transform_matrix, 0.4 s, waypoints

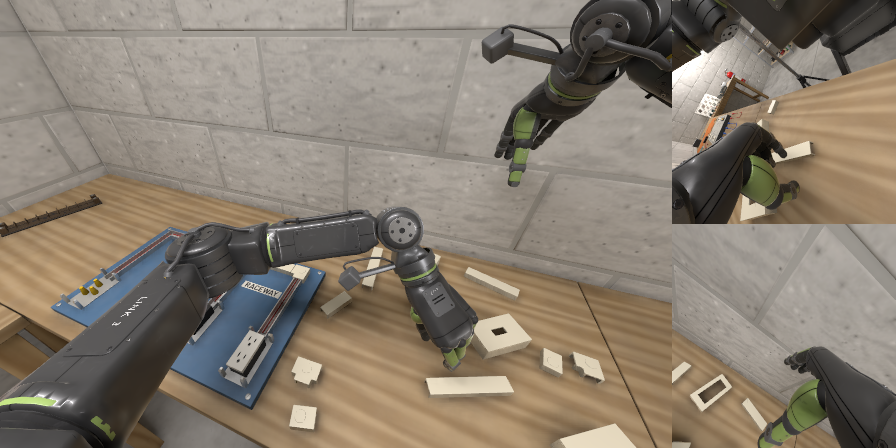R 563 -213 311, 0 0 -100, 98 -19 0, 96, tips 15 -12 123, 21 106 124, 4 106 125, -13 107 122, -28 104 102. L 356 -120 64, 10 -22 -97, 83 56 -4, 23, tips 15 -21 124, 15 -73 126, 6 -43 74, -10 -40 66, -21 -39 60. Base. Camera 110 12 492, 79 13 -60, 16 -99 0
right matrix: 0.188 0.982 0.005 0.563 0.982 -0.188 0.004 -0.213 0.004 0.004 -1.000 0.311; gripper: 0.096; thumb: 0.015 -0.012 0.123; index: 0.021 0.106 0.124; middle: 0.004 0.106 0.125; ring: -0.013 0.107 0.122; little: -0.028 0.104 0.102
left matrix: -0.551 0.828 0.100 0.356 0.800 0.559 -0.217 -0.120 -0.236 -0.040 -0.971 0.064; gripper: 0.023; thumb: 0.015 -0.021 0.124; index: 0.015 -0.073 0.126; middle: 0.006 -0.043 0.074; ring: -0.010 -0.040 0.066; little: -0.021 -0.039 0.060
base: 0.000 0.000 0.000

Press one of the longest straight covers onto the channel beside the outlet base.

right matrix: 0.188 0.982 0.005 0.563 0.982 -0.188 0.004 -0.214 0.005 0.004 -1.000 0.312
left matrix: -0.192 0.981 0.008 0.328 0.939 0.186 -0.289 -0.177 -0.285 -0.048 -0.957 0.048; thumb: 0.014 -0.021 0.125; index: 0.014 -0.073 0.126; middle: 0.006 -0.044 0.075; little: -0.021 -0.039 0.059
